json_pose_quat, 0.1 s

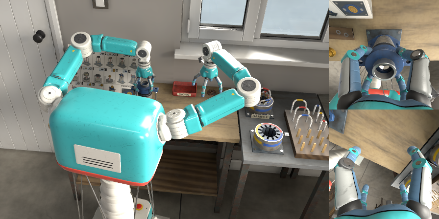R 447 -338 236, 1 1 -100, -13 -99 -1, 123, tips 0 -69 122, 69 0 123, 0 68 123, -67 0 123. L 420 -26 195, -1 0 -100, 81 -59 0, 71, tips 0 42 123, 42 0 123, 0 -42 123, -42 0 123. Camera -933 -469 1247, 74 18 -65, 25 -97 2
{"right": {"position": [0.447, -0.338, 0.236], "rotation": [0.007, -0.998, 0.064, -0.005], "gripper": 0.123, "thumb": [0.000, -0.069, 0.122], "index": [0.069, 0.000, 0.123], "middle": [0.000, 0.068, 0.123], "ring": [-0.067, 0.000, 0.123]}, "left": {"position": [0.420, -0.026, 0.195], "rotation": [0.000, 0.891, 0.453, -0.005], "gripper": 0.071, "thumb": [0.000, 0.042, 0.123], "index": [0.042, 0.000, 0.123], "middle": [0.000, -0.042, 0.123], "ring": [-0.042, 0.000, 0.123]}}

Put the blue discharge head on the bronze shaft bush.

{"right": {"position": [0.447, -0.338, 0.237], "ring": [-0.068, 0.000, 0.123]}, "left": {"position": [0.420, -0.026, 0.185], "rotation": [0.001, 0.891, 0.453, -0.004], "gripper": 0.056, "thumb": [0.000, 0.018, 0.116], "index": [0.002, 0.000, 0.107], "middle": [0.000, -0.002, 0.107], "ring": [-0.002, 0.000, 0.107]}}
